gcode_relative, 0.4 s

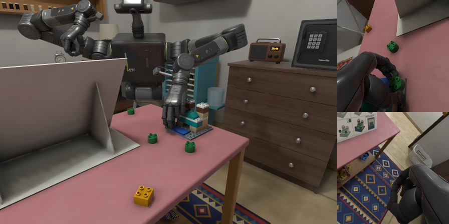R 357 -240 234, 0 0 -100, 87 -50 0, 0, tips 18 42 104, 20 52 106, 7 44 66, -10 42 59, -22 40 54. L 576 188 27, 0 1 -100, -96 28 0, 29, tips 15 -23 124, 25 -68 124, 6 -67 125, -10 -43 56, -22 -42 51. Base. Camera 1223 198 317, -93 -3 -36, -3 100 0

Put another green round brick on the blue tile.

T1 M100 (thumb) -2.0 -9.4 6.4
T1 M100 (index) -2.4 8.7 6.3
T1 M100 (middle) -0.5 0.3 -4.6
T1 M100 (ring) 0.1 2.0 -3.9
T1 M100 (little) -0.2 1.2 -2.9
T2 G91 G1 X-0.3 Y0.0 Z0.1 A0.0 B0.0 C0.0 S43.4
T2 M100 (thumb) 0.0 5.9 0.0
T2 M100 (index) -1.0 -6.3 1.6
T2 M100 (middle) -0.1 -8.0 0.0
T2 M100 (ring) 0.3 2.2 5.2
T2 M100 (little) -0.3 1.3 5.2
